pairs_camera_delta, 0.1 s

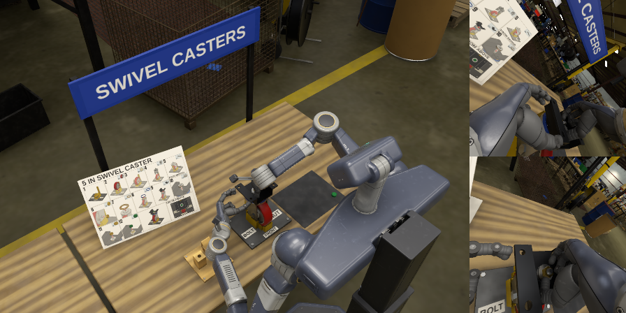R 84 131 1662, 1 69 72, 0 -72 69, 15, tips 17 26 106, 17 69 108, 7 43 74, -9 40 69, -21 39 58. L 20 158 1613, 77 -47 44, 64 47 -60, 70, tips 15 -4 124, 24 -89 126, 7 -89 125, -10 -40 66, -21 -39 59. Base. Camera 1472, -1 -70 -72

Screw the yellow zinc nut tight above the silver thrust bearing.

R: position x=+0 y=-3 z=-3 rotation rx=-0.3 ry=-0.3 rz=+0.2 grip=+1 thumb thumb_x=+0 thumb_y=+0 thumb_z=+0 index index_x=+0 index_y=+0 index_z=+1 middle middle_x=+0 middle_y=+0 middle_z=+0 ring ring_x=-1 ring_y=+2 ring_z=+3 little little_x=+0 little_y=+0 little_z=+1 | L: position x=+0 y=+0 z=+0 grip=-1 thumb thumb_x=+0 thumb_y=+0 thumb_z=+0 index index_x=+0 index_y=+0 index_z=+0 middle middle_x=+0 middle_y=+0 middle_z=+0 ring ring_x=+0 ring_y=-1 ring_z=+0 little little_x=+0 little_y=+0 little_z=+0 | base forward=+0 left=+0 turn_left=+0.0
